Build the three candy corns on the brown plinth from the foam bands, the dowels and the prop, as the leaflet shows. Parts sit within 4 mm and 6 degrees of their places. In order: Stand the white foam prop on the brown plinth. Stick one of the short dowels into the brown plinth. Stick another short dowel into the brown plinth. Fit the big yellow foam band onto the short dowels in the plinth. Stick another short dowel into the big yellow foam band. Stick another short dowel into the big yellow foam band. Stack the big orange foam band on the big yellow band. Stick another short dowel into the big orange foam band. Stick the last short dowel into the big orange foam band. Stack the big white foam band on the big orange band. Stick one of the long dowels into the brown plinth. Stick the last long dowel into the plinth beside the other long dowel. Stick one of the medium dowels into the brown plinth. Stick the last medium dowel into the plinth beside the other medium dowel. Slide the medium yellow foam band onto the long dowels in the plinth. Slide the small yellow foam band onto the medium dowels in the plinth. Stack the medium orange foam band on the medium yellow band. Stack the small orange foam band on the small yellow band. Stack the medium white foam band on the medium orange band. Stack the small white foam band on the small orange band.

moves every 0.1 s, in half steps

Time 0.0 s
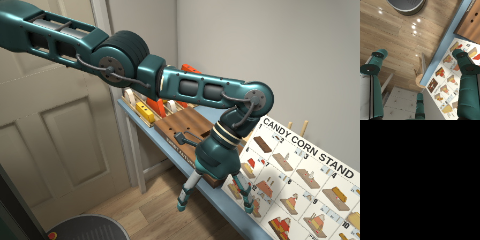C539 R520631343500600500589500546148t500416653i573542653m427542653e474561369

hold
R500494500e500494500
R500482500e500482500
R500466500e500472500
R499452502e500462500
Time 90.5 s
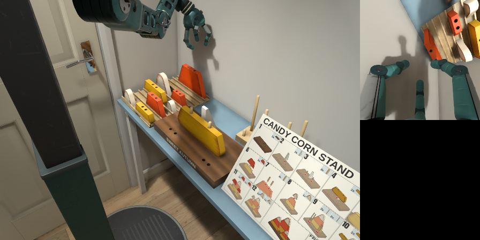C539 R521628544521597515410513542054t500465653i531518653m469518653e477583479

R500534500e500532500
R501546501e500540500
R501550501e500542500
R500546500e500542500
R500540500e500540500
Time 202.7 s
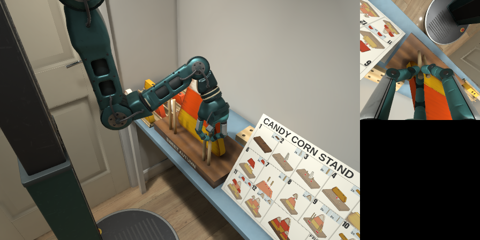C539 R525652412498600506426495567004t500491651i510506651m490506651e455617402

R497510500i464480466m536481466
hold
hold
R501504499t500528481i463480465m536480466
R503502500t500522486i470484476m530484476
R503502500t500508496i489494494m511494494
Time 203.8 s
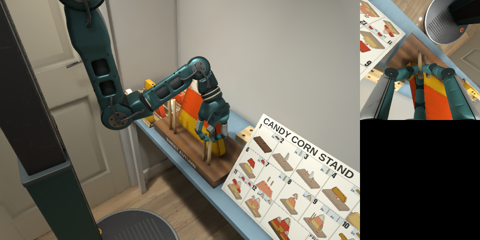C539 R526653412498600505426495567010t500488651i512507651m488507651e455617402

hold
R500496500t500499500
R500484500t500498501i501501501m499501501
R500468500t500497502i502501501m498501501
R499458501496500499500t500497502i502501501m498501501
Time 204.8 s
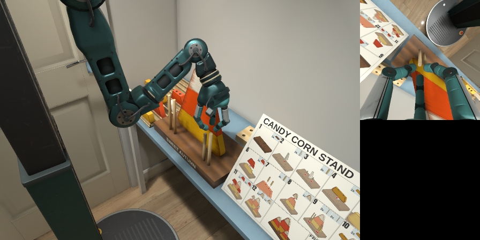C539 R525640412500600500426500567019t500482653i515509652m485509652e460617404

hold
Rt500503500i499499501m501499501
Rt500505500i497498501m503498501
Rt500505500i496498500
Rt500505500i495497500m505497500
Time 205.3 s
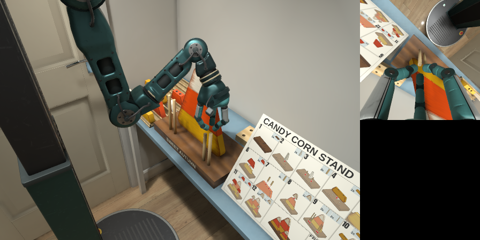C539 R525640412500600500426500567012t500486653i513507653m487507653e460617404

Rt500505500i495497500m505497500
Rt500505500i495497500m505497500
Rt500505500i495497500m505497500
Rt500505500i495497500m505497500
Rt500505497i493496496m507496496
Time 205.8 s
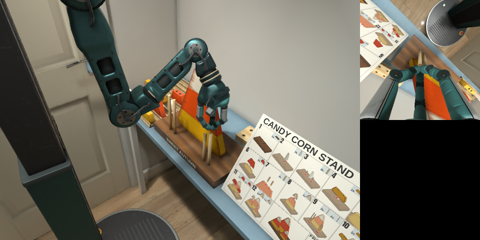C539 R525640412500600500426500567000t500492653i507504654m493504654e460617404

Rt500510495i488493492m513493492
Rt500505497i493496496m507496496
Rt500505498
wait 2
R500524500
R500544500
R497542500
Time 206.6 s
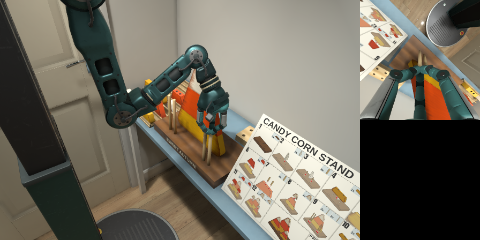C539 R525645412500600500426500567000t500493653i507504653m493504653e458617403

R494530500
R492532500t500508497i491495495m509495495
R494538500
R497542500
R500540500
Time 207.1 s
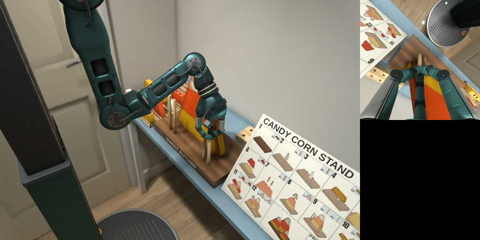C539 R525651412501600500426501567000t500493653i507504653m493504653e454617402

R499534499
R496530499
hold
hold
hold
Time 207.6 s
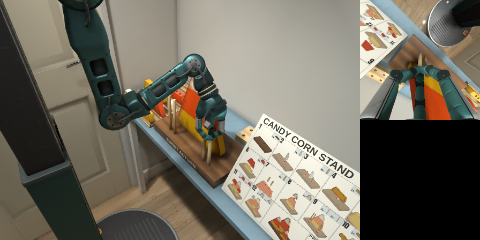C539 R525651412502600500426501567000t500493653i507504653m493504653e454617402

R497522500
R499514499
R501508499
R501502499
R501494499
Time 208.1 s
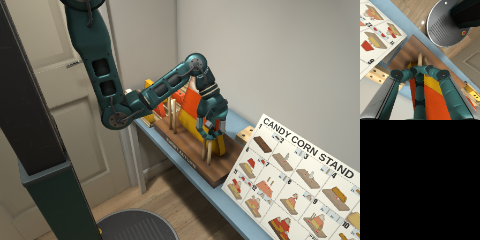C539 R525651412500600500426500567000t500493653i507504653m493504653e455617402

R501488499t500507496
R500486500t500504497i494496496m507496496
R500486500t500501498i497498498m503498498
R500488500t500494499i505503499m495503499
R500490500t500498500i501501500m499501500
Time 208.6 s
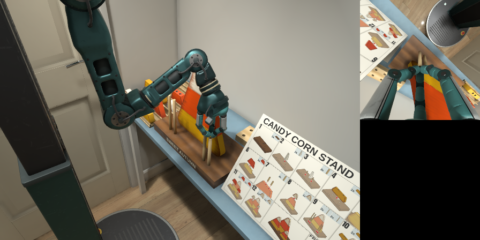C539 R525647412500600500426500567003t500490652i508505652m492505652e456617403

R500492500t500494500i505503500m495503500
R500492500t500497500i503502500m497502500
R500492500t500495500i505503500m495503500
hold
hold
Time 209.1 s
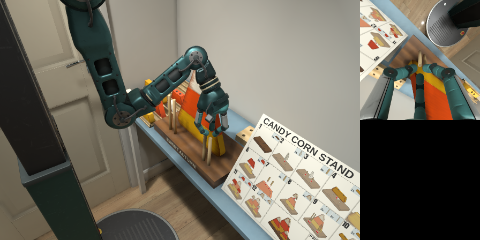C539 R525646412500600500426500567014t500484652i513508653m487508653e457617403

R500500500
hold
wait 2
R482490508499488499500t500499500i501501500m499501500
R458480519497476497500t500497500i502501500m498501500
R436478537497462494500t500497500i503501500m497501500
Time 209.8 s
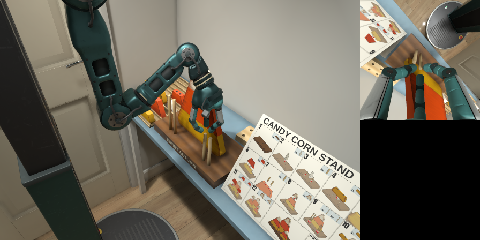C539 R520643415502600499418502558019t500482653i515509653m485509653e453617402

R422480553498452493500
R419484564498450493500t500497500i503502500m497502500
R424488574498452493500i502501500
R433492582498454493500t500496500i503502500m497502500
R439494588498458493500t500498500i502501500
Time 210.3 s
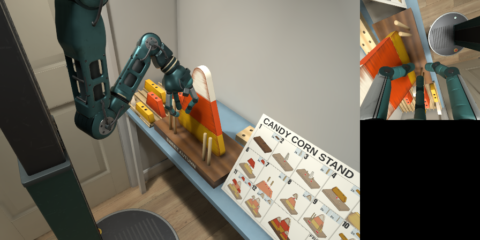C539 R501639432510600498402510520027t500478653i519511653m481511653e444617391

R445492593498464493500t500496500i504502500m497502500
R449492597497466494500t500498500i502501500
R452492600498470496500t500496500i504502500m496502500
R456494601498472496500t500498500i502501500m498501500
R460494602497474497500t500496500i504502500m496502500
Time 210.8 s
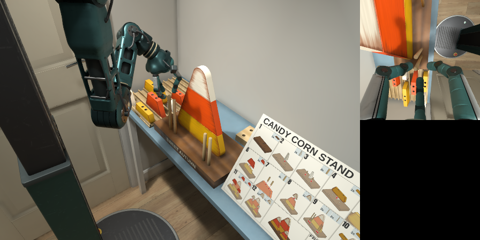C539 R487637460517599499402517486037t500473653i523513653m477513653e451617401

R463492602497476497500t500498500i502501500m498501500
R466490602497480497500t500496500i504502500m496502500
R466492602497480497500t500498500i502501500m498501500
R466492602496480499500t500495500i504502500m496502500
R466490602496482499500t500498500i502501500m498501500
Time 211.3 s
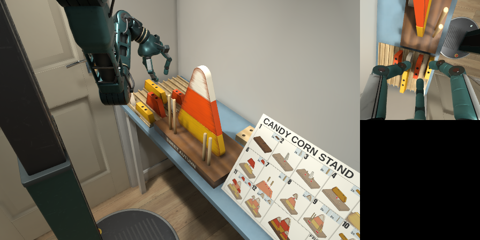C539 R477635489520598498408518466047t500468653i527516653m473516653e451614424

R467490600496484502500t500497500i503502500m497502500
R469492602496484502500t500498500
R469492602496484502500
R469492602496484502500
R467492600494484503500
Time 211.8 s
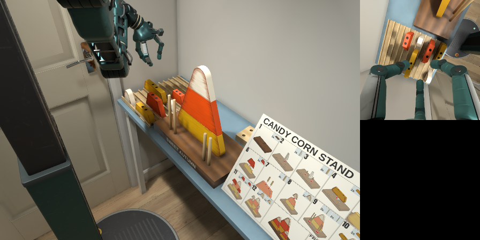C539 R468632517520598495414515452052t500465653i530517653m470517653e447603447

R467492600494484503500
R469492596494486503500
R470494589494486503500
R476500570496490504500
R485504546497494503500
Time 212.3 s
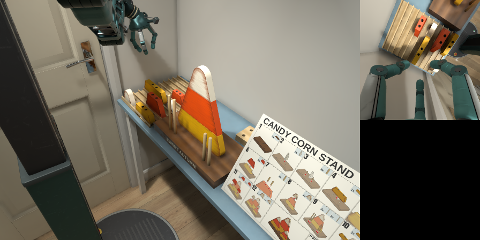C539 R461631538518598491419509442052t500465653i530517653m470517653e443584468

R492502523500496503500
hold
hold
hold
hold
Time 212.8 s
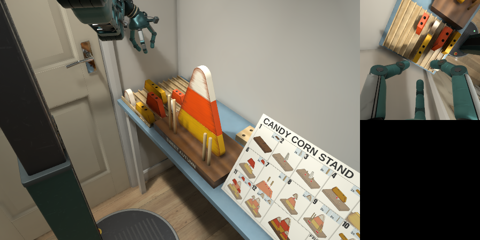C539 R460631541517598491420508440052t500465653i530517653m470517653e443581470

R500508500e500508500
R500518500e500518500
R501530499e500532500
R501540499e500540500
R500550500e500542500
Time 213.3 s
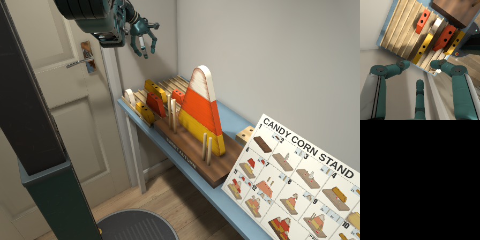C539 R460639541517598491420508440052t500465653i530517653m470517653e443587470

R500550500e500542500
R500546500e500540500
R500540500e500540500
R500538500e500540500
R500538500e500540500
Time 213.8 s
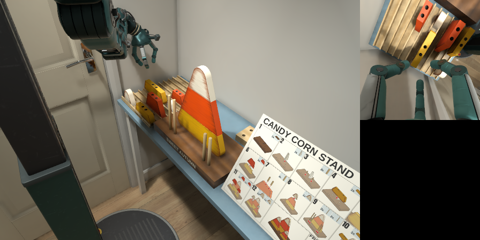C539 R460652541517598491420508440052t500465653i530517653m470517653e443598470

R500536500e500540500
R500540500e500542500
R500542500e500542500
R500542500e500540500
R500540500e500540500
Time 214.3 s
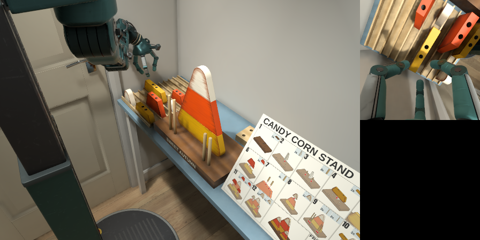C539 R460663541517598491420508440052t500465653i530517653m470517653e443609470

R500538500e500542500
R500538500e500542500
R500534500e500542500
R501524499e500534500
R501510499e500518500
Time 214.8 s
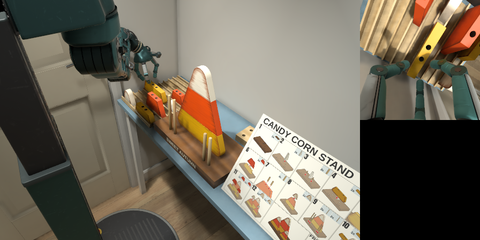C539 R460671541517598491420508440052t500465653i530517653m470517653e443620470

hold
hold
hold
R500502500
R500504500
R500518500
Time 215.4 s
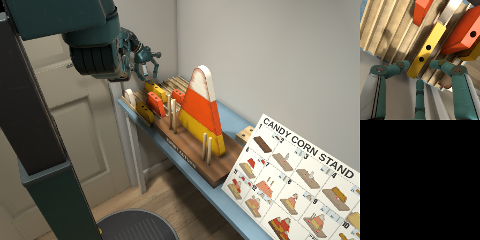C539 R460672541517598491420508440052t500465653i530517653m470517653e443621470

R499538499
R499544499
R499536501t500502500i498499500m502499500
R500520503t500503499i496498499m504498499
R503508503t500501500i498499500m502499500
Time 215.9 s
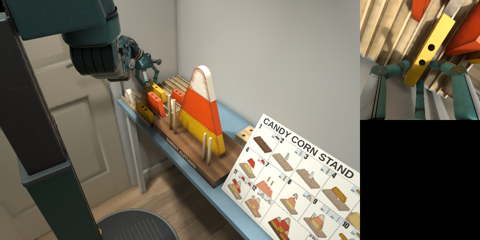C539 R460680541517598491420508440049t500467652i528516653m472516653e443621471

Rt500501500
hold
Rt500501500i498499500m502499500
Rt500506500i493496500m507496500
Rt500512500i490494500m510494500
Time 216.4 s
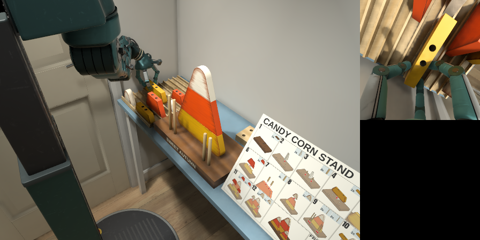C539 R460681542517598491420508440040t500471652i524514653m476514653e443620471

Rt500506500i499499499m502499499
Rt500504498i494497497m506496497
Rt500508496i488493494m512493494
Rt500512494i483490492m517490492
R500488500t500512495m514492493
